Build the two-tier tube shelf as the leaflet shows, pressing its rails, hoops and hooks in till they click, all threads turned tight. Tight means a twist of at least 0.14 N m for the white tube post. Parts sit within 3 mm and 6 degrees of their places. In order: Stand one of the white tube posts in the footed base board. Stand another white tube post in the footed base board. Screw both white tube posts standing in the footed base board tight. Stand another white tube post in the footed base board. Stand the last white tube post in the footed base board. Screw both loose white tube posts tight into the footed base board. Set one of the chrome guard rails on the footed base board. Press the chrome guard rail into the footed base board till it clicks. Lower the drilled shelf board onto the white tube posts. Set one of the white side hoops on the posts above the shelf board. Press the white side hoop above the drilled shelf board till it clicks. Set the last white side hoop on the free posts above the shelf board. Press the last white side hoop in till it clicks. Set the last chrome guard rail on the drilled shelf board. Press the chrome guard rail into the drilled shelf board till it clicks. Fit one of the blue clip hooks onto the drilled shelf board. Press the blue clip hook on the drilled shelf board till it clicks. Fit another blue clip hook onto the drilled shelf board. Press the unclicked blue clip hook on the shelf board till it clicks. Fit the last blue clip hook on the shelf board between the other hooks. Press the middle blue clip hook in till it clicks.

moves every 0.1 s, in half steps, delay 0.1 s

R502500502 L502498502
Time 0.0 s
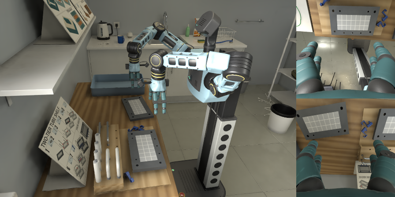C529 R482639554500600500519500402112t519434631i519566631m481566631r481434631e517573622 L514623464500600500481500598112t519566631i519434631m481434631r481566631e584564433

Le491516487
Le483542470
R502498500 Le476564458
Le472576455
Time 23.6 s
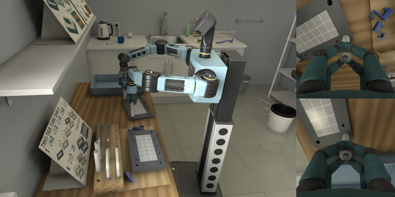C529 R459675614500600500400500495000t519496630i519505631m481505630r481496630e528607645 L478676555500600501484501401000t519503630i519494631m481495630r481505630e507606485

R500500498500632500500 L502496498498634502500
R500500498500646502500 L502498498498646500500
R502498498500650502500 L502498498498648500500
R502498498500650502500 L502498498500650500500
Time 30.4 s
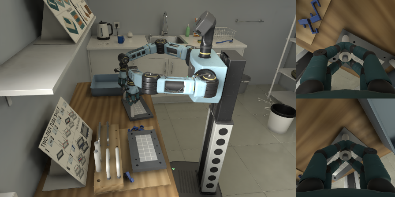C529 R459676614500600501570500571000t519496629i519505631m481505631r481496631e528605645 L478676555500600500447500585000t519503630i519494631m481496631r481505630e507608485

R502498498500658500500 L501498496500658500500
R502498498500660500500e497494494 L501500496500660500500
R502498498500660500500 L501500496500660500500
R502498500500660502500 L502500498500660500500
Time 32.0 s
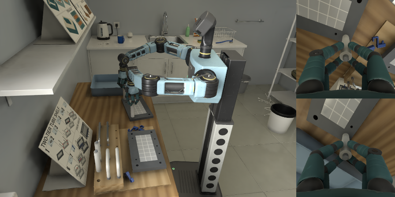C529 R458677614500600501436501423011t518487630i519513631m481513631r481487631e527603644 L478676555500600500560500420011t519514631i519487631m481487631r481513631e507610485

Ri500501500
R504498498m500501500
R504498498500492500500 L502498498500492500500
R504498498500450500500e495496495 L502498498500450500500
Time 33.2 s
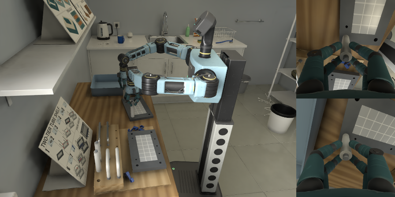C529 R459677614500600500574500433012t518486631i519514631m481514631r481485631e527604644 L478677555500600500582500557013t519514631i519485631m481486631r481514631e507609485

R502498498500340500500 L504500498500342500500
R502498500500340500500e498500496 L502500498500340500500
R502498500500342500500 L504500498500340502500
R504498498500342500500 L502498498500340502500
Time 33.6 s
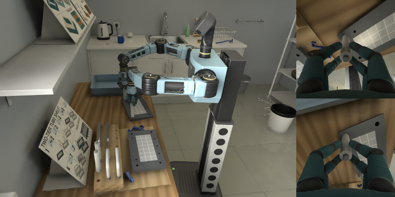C529 R459677615500600500599500516012t518486631i519514631m481514631r481485631e527605645 L478677555500600500507500600013t519514631i519485631m481486631r481514631e507609485

R502496498500342500500 L502498498500342502500e499492504
R504498498502342500500 L502498498500342500500
R502498500500340500500 L502498498500342500500
R504500498500340500500 L502498498500342500500
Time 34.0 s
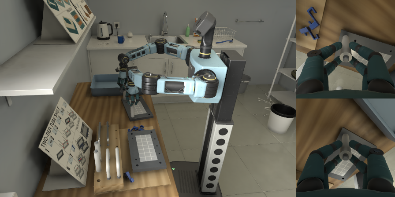C529 R459677614500600500549500587012t518486631i519514631m481514631r481485631e527605645 L478677555500600500427500568013t519514631i519485631m481486631r481514631e507608485

R502498498500340500500t500505500i500495500m500495500r500504500 L502498498500342500500t500495500i500504500m500505500r500495500
R502498498500342500500 L504500498500340500500
R502498498500342500500t500506500m500495500r500504500 L504500498500340500500t500495500m500505500r500494500
R502498498500342500500t500506500i500495500m500495500r500505500 L504500498500340500500t500495500i500504501m500505500r500494500
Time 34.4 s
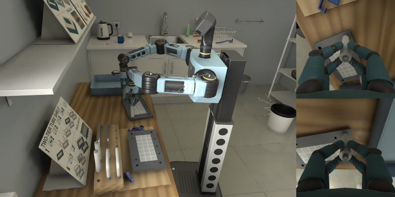C529 R459677614500600500463500593003t518491631i519510631m481510631r481489631e528607645 L478677555500600500401500485005t519510631i519488631m481490631r481509631e507608485

R504498498500342500500t500505500i500495500m500495500e500500498 L502498498500342500500t500495500i500504501m500505500r500495500
R504498499500340500500i500495500m500495500r500505500 L502498498500342500500t500496500i500505500m500505500
R504498499500356500500i500498500m500499500r500503500 L502498498500358502500t500499500m500502500
R504498498500440500500t500513494i500482491m500483491r500517492 L504498498500440502500t500488494i500518491m500519490r500481490
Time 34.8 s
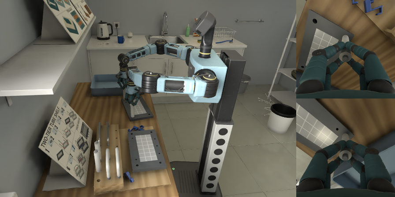C529 R459677614500600500405500530000t519494632i519508632m481506632r481492631e528607645 L478677555500600500448500414000t519506632i519492632m481492632r481506632e507607485

R502498498500538500500t500522486i500468478m500469478r500531479 L504500498500536500500t499478486i500532478m500534476r500466476
R502498498500614500500t500526481i500461469m500463470r500537470 L502500498500614500500t499471479i500540465m500542463r500459463
R502498498500646500500r500536471e495494493 L502500498500646500500t500476484i500535473m500537471r500464471
R502498498500656502500t500527480i500459465m500461466r500538467 L502498498500656500500t500475483i500538469m500539468r500461467
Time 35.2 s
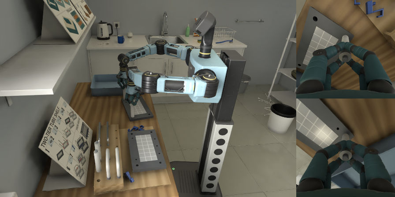C529 R459677614500600500415500553000t519497630i519506631m481504630r481495630e528607645 L478677555500600500429500430000t519503630i519494631m481495631r481504631e507607485

R502498500500658502500 L504498498500658500500t500474481i500539466m500540465r500460464
R502498500500660502500 L504498498500660500500
R502498500500660500500 L504498498500660500500
R504498498500660500500 L504498498500660500500
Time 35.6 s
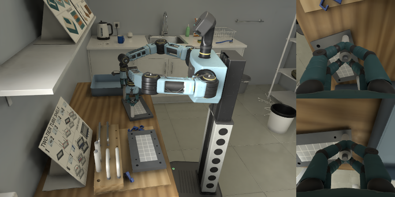C529 R459677615500600500500500600000t519497630i519506631m481504630r481495630e528606645 L478677555500600500403500522000t519503629i519494631m481495631r481504631e507609485

R503498496500660500500 L502498498500660500500
R501498496500658500500e497492494 L502500498500658500500
R502498498500658502500 L502500498500658500500
R502498498500658502500 L501500496500658500500
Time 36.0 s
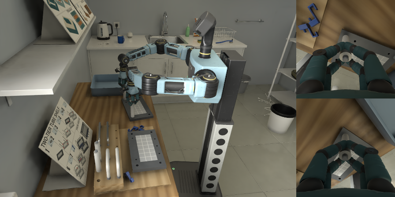C529 R459677615500600500578500563000t519498630i519506631m481504630r481495630e528605645 L478677555500600500456500590000t519503629i519494631m481495631r481504631e507609485

R502498498500660500500 L501498496500660500500
R502498498500660500500 L502498498500660500500
R502498498500660500500 L502498498500660500500
R502498500500660500500e495496495 L502500498500660500500
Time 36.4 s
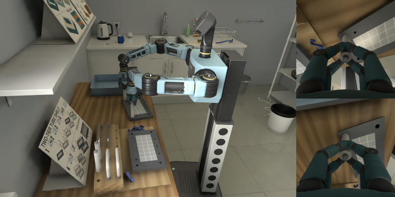C529 R459677614500600500598500479000t519498630i519506631m481504630r481495630e528605645 L478677555500600500543500590000t519503629i519494631m481495631r481504631e507610485

R502498500500660500500 L502500498502658500500
R502498500500658500500 L502498498502658500500
R502498500500658500500 L502498498500658500500
R502498500500658502500e495494495 L504498498500660500500
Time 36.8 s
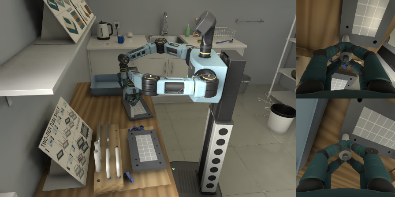C529 R459677614500600500544500410000t519498630i519506631m481504630r481495630e527604644 L478677555500600500597500523000t519503629i519494631m481495631r481504631e507610485

R502498500500660502500t499526481i500460466m500462467r500537468 L504500498500660500500t499474482i500539467m500539466r500461465
R504498498500660502500t499518488i500468477m500470478r500529479 L504500498500660500500t499482488i500531478m500531477r500469477
R504498498500652500500t500502497i500489493m500491494r500509494 L502500498500650500500t500498497i500511493m500510493r500491493
R502498498500610500500t500490501i500506499m500508500r500493500 L502498498500610500500t500510502i500494500m500493500r500508500
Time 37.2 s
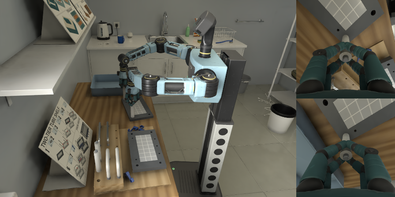C529 R459677615499600501468500405000t519497630i519506631m481505630r481495630e527603644 L478677555500600500585500447000t519503629i519494631m481495631r481504631e507610485

Rt500490501i500508501m500509501r500491501 Lt500510501i500492500m500491500r500510500
R502498498i500508501 Lt500508502i500493501
Ri500506501 L502498498500506500500i500495501
Ri500503500
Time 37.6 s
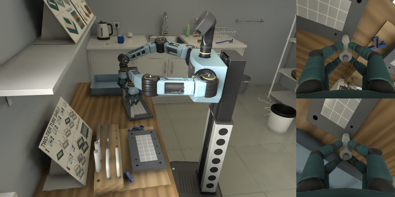C529 R458677615500600501436500423011t519486631i519514631m481513631r481487631e527603644 L478677555500600500560500420011t519514631i519487631m481486631r481514631e507610485

Ri500501500 Li500499500
R504498498500500500500m500501500
R504498498500474500500 L504500498500472500500
R504498498500426500500e498498496 L504500498500426500500
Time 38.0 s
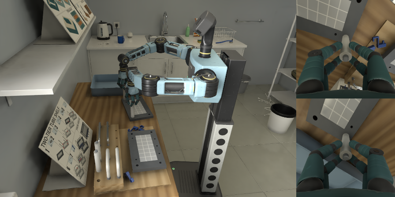C529 R459677614500600501436500423013t519486631i519515631m481514631r481486631e527603644 L478677555500600500560500420012t519514631i519486631m481486631r481515631e507610485

R502498498500380500500 L502500498500380500500
R502498498500354500500 L502498498500354500500
R502498498500344500500 L502498498500344502500
R502498500500342500500 L502498498500342502500e500490502
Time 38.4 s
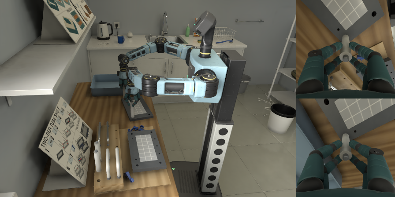C529 R458677614500600500494500400013t519486631i519515631m481514631r481486631e527603644 L478677555500600500596499471012t519514631i519486631m481486631r481515631e507611485

R504498499502342500500 L502498498500342502500
R502498500502342500500 L502498498502340502500
R502498498502342500500 L502498498502340500500
R502498498500340500500 L504498498502340500500
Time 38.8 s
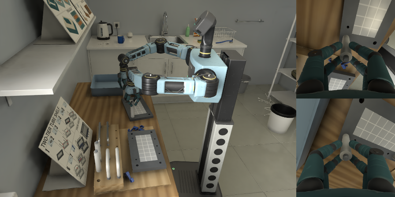C529 R459677615500600500581500441013t519486631i519515631m481514631r481486631e527605645 L478677555500600500575500566012t519514631i519486631m481486631r481515631e507609485

R502498498500340500500 L502498498500342500500
R504498499500340500500e496504497 L504500498500342500500
R504498498502342500500 L502500498500342500500
R504498498502342500500 L504500498500340500500
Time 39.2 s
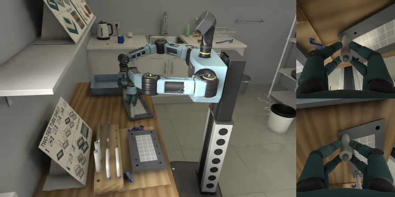C529 R459677615500600500596500527013t519486631i519515631m481514631r481486631e528605645 L478677555500600500496500600012t519514631i519486631m481486631r481515631e507609485

R502498498502342500500 L502498498500340500500
R502498498500342500500 L502498498500342500500
R502498500500342500500 L502498500500342500500
R504498498500340500500e496502497 L502498500500342500500
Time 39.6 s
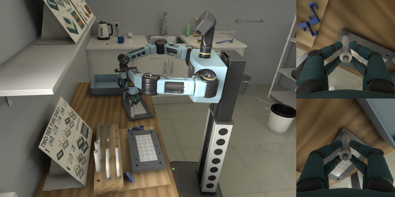C529 R458677615500600501540500592013t519486631i519515631m481514631r481486631e528606645 L478677555500600500420500559012t519514631i519486631m481486631r481515631e507609485

R504498498500340500500t500505500i500495500m500494500r500505500 L504498498500340500500t500494500i500505500m500505500r500495500
R502498498500340500500 L502498498500340500500
R502500498500342500500t500505500i500495500m500494500r500505500 L503500496500340500500t500494499r500495500
R502498498500342500500t500505500i500495500m500494500r500505500 L502500498500342500500t500494499i500505500m500505500r500495500
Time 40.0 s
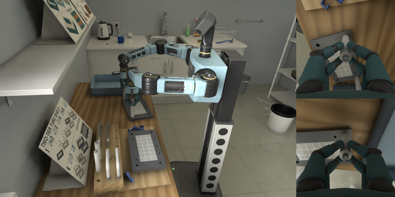C529 R459677614500600500453500588004t519490631i519510631m481509631r481490631e528607645 L478677555500600500403500474002t519509631i519490631m481490631r481510631e507608485

R502498498502342500500t500505500i500495500m500495500r500505500e498508498 L502500498500342500500i500505500m500505500r500495500e501490506
R502498498502340500500t500504500i500495500r500505500e495500495 L502498498500342500500t500497500i500505500m500505500r500495500e503490506
R504498498502394500500t500506497i500491496m500490495r500510495 L502498498500394500500t500495497i500509496m500508496r500492496
R504498498500490500500t500517490i500474484m500473483r500527483 L502498498500490500500t500483491i500526485m500525485r500475485
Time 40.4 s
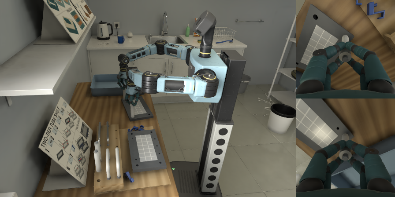C529 R459677614499600501403499523000t519495631i519507632m481506632r481493632e528607645 L478677555500600500455500410000t519506631i519493632m481493631r481506631e507607485

R502498498500580500500t500526482i500462469m500461468r500539469 L502500498500580500500t500473482i500538470m500537471r500463471
R502498500500634500500t500522486i500466475m500465474r500534475 L502500498500634500500t500472480i500540465m500539466r500461466
R502498500500654500500t499522486i500466475r500534475 L504498498500654500500m500538467r500462467
R502498500500658500500t499524484i500463471m500462469r500537470 L504498498500658500500t499474481m500538467
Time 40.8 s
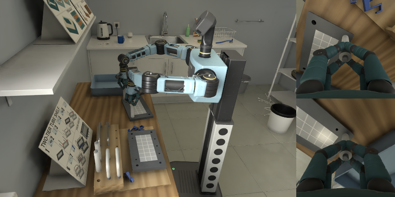C529 R459677614500600501429500570000t519496630i519506631m481505631r481495631e528607645 L478677555500600500415500447000t519503629i519494631m481495630r481504630e507608485

R502498498500660502500t499527481i500460466m500459464r500540465e497496494 L504498498500658500500
R504498498500660502500 L504498498500658500500
R504498498500660502500 L504498498500660500500
R504498499500658502500 L502498498500660500500
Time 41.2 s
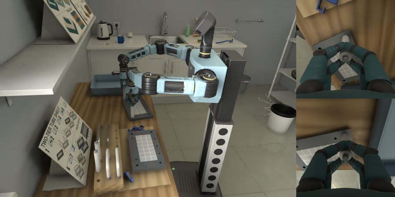C529 R459678614500600500511500599000t519497630i519506631m481504631r481495631e528606645 L478677555500600500406500533000t519503629i519494631m481495630r481505630e507609485

R502498500500658502500e495496495 L502500498500660500500
R502498498500658500500 L502500498500658500500
R502498498500660500500 L503500496500658500500
R502498498500660500500 L501498496500660500500
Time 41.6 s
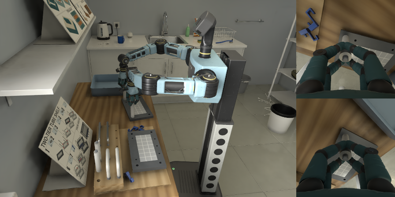C529 R459678614500600500584500554000t519497630i519506631m481504631r481495631e527606645 L478678555500600500467500594000t519503629i519494631m481495630r481505630e507609485

R502498500500660502500e498494496 L501498496500660500500
R502498498500658502500 L502498498502660500500
R502498500500658502500 L502500498502658500500
R502498498500660500500 L502500498500658500500
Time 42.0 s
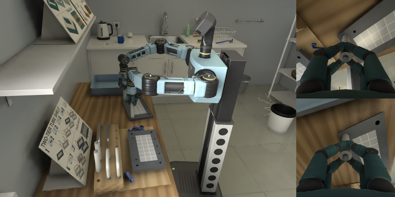C529 R459678614499600500595501468000t518497630i519506631m481505631r481495631e527605645 L478678555500600500553500585000t519503629i519494631m481495630r481505630e507610485

R502498500500660500500 L502500498500658500500
R502498498500660500500r500539466e493492491 L502498498500660500500
R502498498500658500500 L502498498500660500500
R502498498500658502500 L501498496500660500500
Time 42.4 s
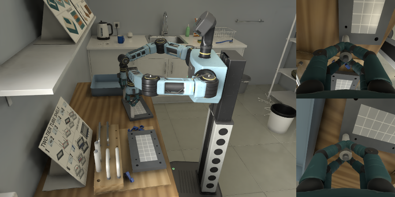C529 R459678614500600500544500410000t518497630i519506631m481505631r481495631e527605644 L478678555500600500597500523000t519503629i519494631m481495630r481505630e507610485

R504498499500658502500t500524484i500463471m500463469r500536470 L502500498500660500500t500477484i500537470m500535472r500465471
R504498499500660502500t500511493i500479486m500478485r500521486 L502500498500658500500t500490494i500522486m500520487r500480487
R504498498500634500500t500495500i500500498m500501498r500499498 L504500498500632500500t500506500i500501497m500499498r500501498
R501498496498586500500t500490501i500509500m500509500r500490500 L504500498500584500500t499511502i500492500m500491501r500509501
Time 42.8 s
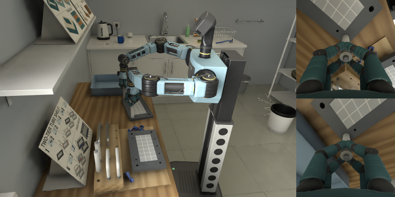C529 R459678615500600501450500414000t519494630i519506630m481506631r481495630e527603644 L478678555500600500573500431000t519505629i519494630m481494630r481506630e507611485

Ri500509501m500508500r500491501 Lm500491501
L502498498t500506501i500493501r500507501
hold
Li500499500
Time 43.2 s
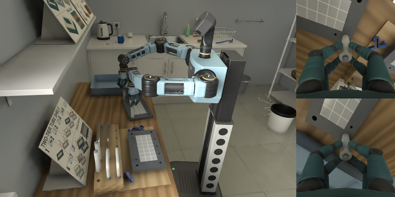C529 R458678614500600500435500424011t519486631i519514631m481513631r481487631e527603644 L478678555500600500560500420011t519514631i519486631m481486631r481513631e507611485

R504498498500492502500t500495500i500505500m500506500r500494500 L502498498500494500500t500505500i500495500m500495500r500505500
R504498499501456508500m500505500 L504500498497464506500
R504498499502412516500r500496500 L504500499492428513500
R506500499505380522500e523494525 L506500501488400520500r500502500e499480526
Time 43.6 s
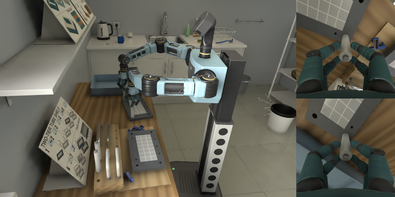C529 R458678614496600500451498413020t519482631i519518631m481518631r481482631e529603646 L478678555498600498572500431021t519519631i519482631m481482631r481518631e507610486

R506500499509364523500 L504500501489386524500
R506500499515362524500 L504500501493384527500
R506500499519360526500 L504500499496382529500
R506500497524362527500 L504500499498384533500
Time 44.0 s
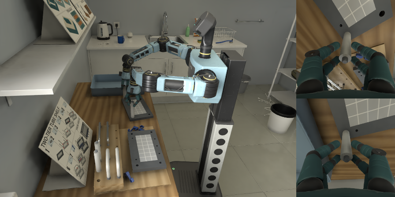C529 R459678615483599499526503403021t519481631i519519631m481519631r481481631e533603651 L478678555488599488599510487022t519519631i519481631m481481631r481519631e508608491

R506500497528362527500 L504500499500384534500
R506500497532364528500 L504500501503386540500
R506500497538366527500e527498521 L504502499505388542500
R506502497542368529500 L504502499508388545500
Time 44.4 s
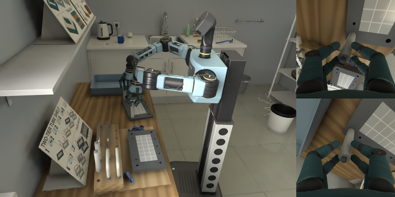C529 R459678615470595496583525451021t519481631i519519631m481519631r481481631e539604655 L478678555479595478582529549022t519519631i519481631m481481631r481519631e509607496

R506500497546368530500 L504502499510390547500
R506502499550370530500 L504502499513390551500
R506502499556372531500 L504500501515392555500
R506502499560374531500e522496513 L504500501519394556500
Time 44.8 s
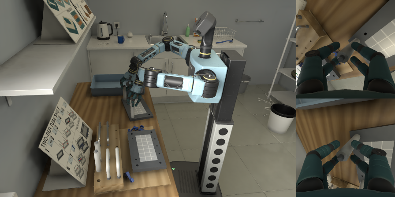C529 R459679615457590495586543527021t519481631i519519631m481519631r481481631e543604658 L478679555471590468529540587022t519519631i519481631m481481631r481519631e510607501

R506502497565376532500 L504502499522396560500
R506500497569380534500 L506502499524400561500
R506502497571382533500e522514513 L506502499524402563500
R504502498575384535500 L504502499527404567500
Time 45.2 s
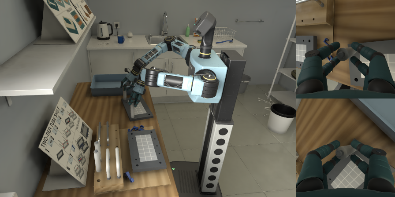C529 R459679615445583493537532587021t519481631i519519631m481519631r481481631e547604661 L479679555463583459464528589022t519519631i519481631m481481631r481519631e512609506

R504502499575392533500t500504500i500496500m500495500r500505500e522520513 L504502499528410565500t500495500i500505500m500505500r500495500e512526531
R504502499556424525500 L502502500522436548500
R504500498532458514500t500504500i500496500r500505500 L502500498513464527500t500495500i500505500r500495500
Rt500504500i500496500m500495500r500505500 Lt500495500i500505500m500505500r500495500
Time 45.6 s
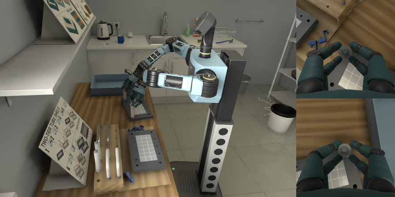C529 R460679615436577491487501599014t519485631i519515631m481515631r481486631e550607662 L478679556457577453427501568013t519514631i519485631m481485631r481515631e513612510

Rt500499500i500496500m500495500r500505500 L504500498t500495500i500505500m500505500r500495500
Ri500496500m500495500r500501500 Lt500495500i500505500m500499500r500501500
Rt500503499i500496498m500496498r500505498 Lt500497499i500504498m500505498r500495498
Rt500510497i500488495m500488494r500514494 L502500498t500493496i500511494m500513494r500487494
